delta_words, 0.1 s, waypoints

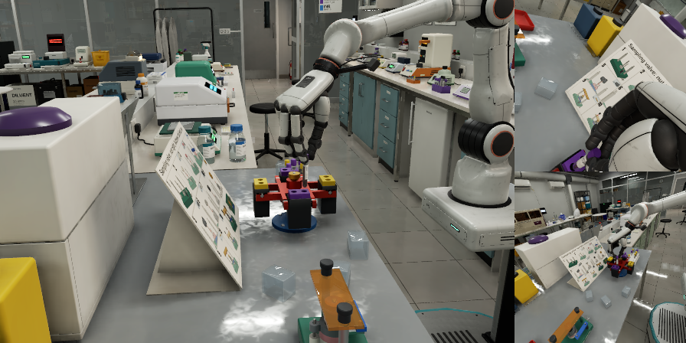R 106 306 1056, 0 100 -1, -83 -1 -56, 5, tips 21 51 176, 34 79 178, 9 76 178, -14 61 79, -31 59 72. Base. Camera 1374, -1 31 95, 100 2 0

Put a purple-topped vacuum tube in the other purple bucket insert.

R left 3 down 20 near 1 tipaway 0 close 5t501508498i499494498m500498499r500500500l501500500 B499500500
